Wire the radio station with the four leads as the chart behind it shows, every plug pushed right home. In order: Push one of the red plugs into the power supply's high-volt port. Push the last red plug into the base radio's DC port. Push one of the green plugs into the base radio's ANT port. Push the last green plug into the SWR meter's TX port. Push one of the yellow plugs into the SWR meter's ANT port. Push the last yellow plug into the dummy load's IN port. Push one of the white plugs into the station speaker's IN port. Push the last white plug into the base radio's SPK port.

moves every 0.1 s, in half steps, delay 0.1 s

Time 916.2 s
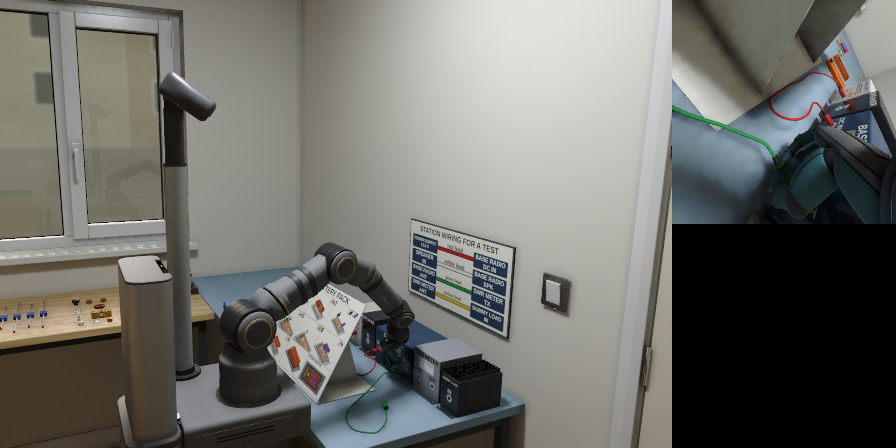C510 R549682636530595487457526587005t516526590i517549591m506538553e502583579

hold
hold
R504496500502494494500
R508496503505490488500
R512496505505490488500
R515498507
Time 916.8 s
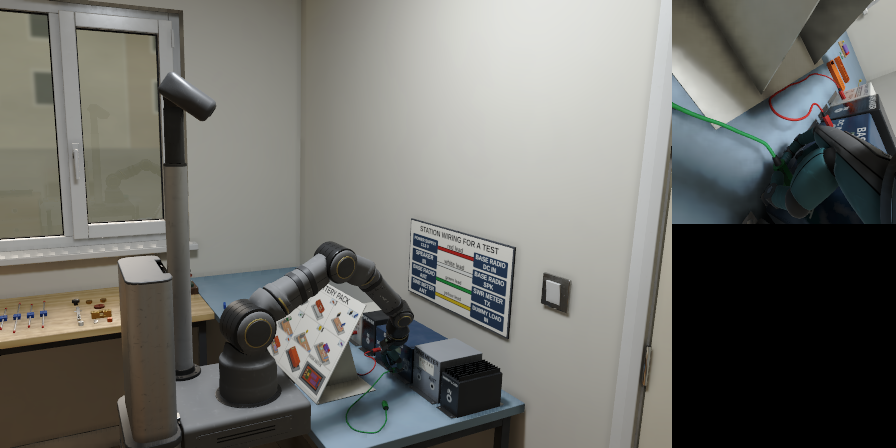C510 R549681636533594489455526586005t516526590i517549591m506538553e502583578

R515498507
R515498507
R512498505
hold
hold
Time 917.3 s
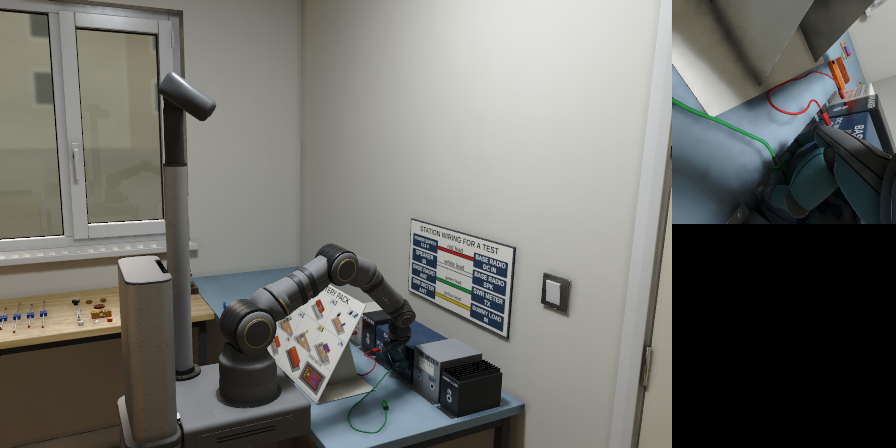C510 R552681637535593490454526585005t517526590i517549591m506538553e502584579

hold
hold
R510500501500496500500t501515493i501487493
R514500501500494500500t501519489i502484489
R518500503500492500500i502483489
R520498506500492500500t501520489i502482488
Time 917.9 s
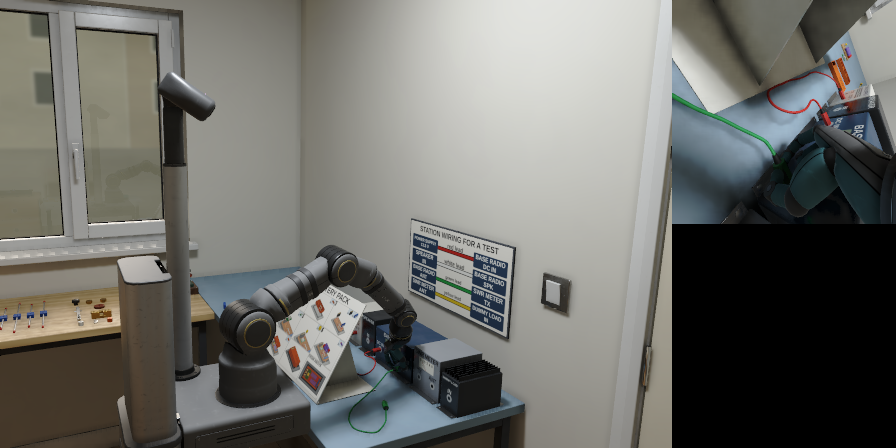C510 R553681638536593491452526584004t517527590i516550591m506538553e503585579

R522498506500490498500t501519489
R524496506500490498500
hold
hold
R518496501
